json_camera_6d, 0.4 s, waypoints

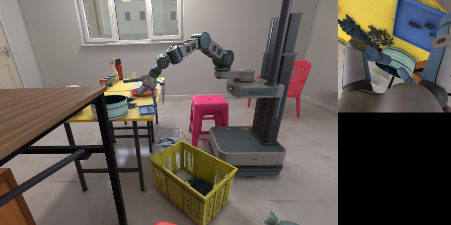R -189 -105 1060, -58 71 41, -25 32 -91, 26, tips 0 -23 128, 124 0 138, 0 23 127, -124 0 138. Camera 997, -3 -93 -36
{"arm": {"position": [-0.189, -0.105, 1.060], "rotation": [0.775, 0.631, 0.010, -0.250, 0.322, -0.913], "gripper": 0.026, "thumb": [0.000, -0.023, 0.128], "index": [0.124, 0.000, 0.138], "middle": [0.000, 0.023, 0.127], "ring": [-0.124, 0.000, 0.138]}}

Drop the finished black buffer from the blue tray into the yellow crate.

{"arm": {"position": [-0.145, -0.038, 1.097], "rotation": [0.778, 0.560, -0.286, -0.524, 0.325, -0.787], "gripper": 0.026, "thumb": [0.000, -0.023, 0.128], "index": [0.125, 0.000, 0.138], "middle": [0.000, 0.023, 0.127], "ring": [-0.124, 0.000, 0.137]}}
